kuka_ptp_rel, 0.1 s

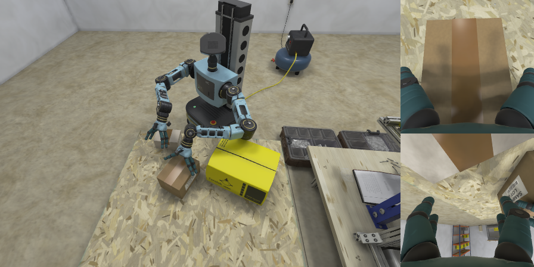R joints 87 -3 -80 66 54 -71 -37, 606 133 132, 58 24 -78, -33 94 5, 112, tips 19 -66 131, 19 66 131, -19 66 131, -19 -66 131. L joints 79 66 -74 103 57 -77 148, 586 360 110, 55 20 -81, 33 -94 -1, 112, tips 19 95 113, 19 -95 113, -19 -93 113, -19 94 113. Torso joints 48. Camera 801 874 1004, -38 -54 -75, -79 61 -3

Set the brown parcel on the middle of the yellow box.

L: PTP_REL {A1 -0.23, A2 0.24, A3 0.13, A4 1.93, A5 -0.21, A6 -0.63, A7 0.93}
